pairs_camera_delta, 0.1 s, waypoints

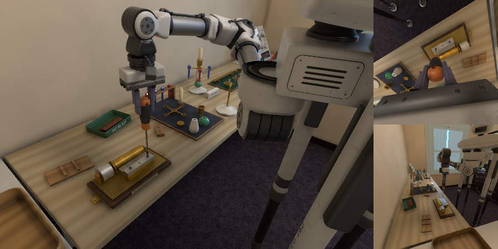R -121 -48 634, -5 84 55, -80 29 -52, 31. Base. Camera 1348, 5 -84 -54

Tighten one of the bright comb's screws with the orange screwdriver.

position x=+0 y=+8 z=+5 rotation rx=+0.1 ry=-0.4 rz=-0.2 grip=-31 | base forward=+0 left=+0 turn_left=+0.0
